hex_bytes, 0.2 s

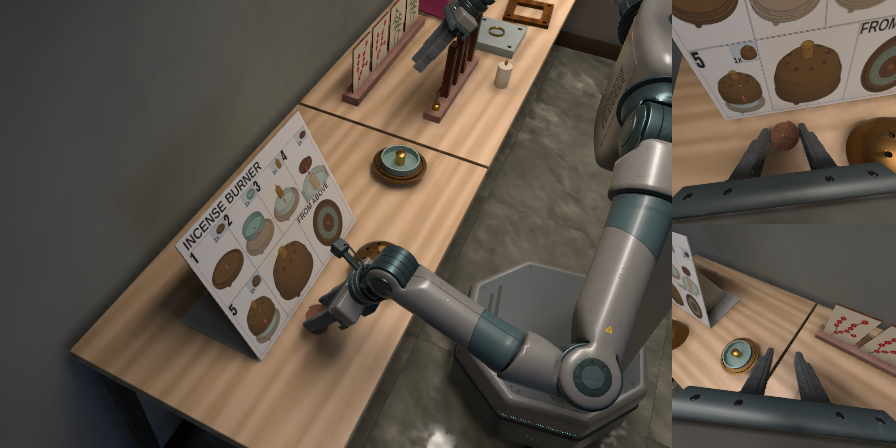R 229 862 1329, -59 79 -13, 1 18 98, 39. L -9 1025 689, -47 85 25, 47 0 88, 54. Camera 1867, 2 74 67, 100 -3 0

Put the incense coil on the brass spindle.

80182A7D580586B73EB2A801801800800800800994
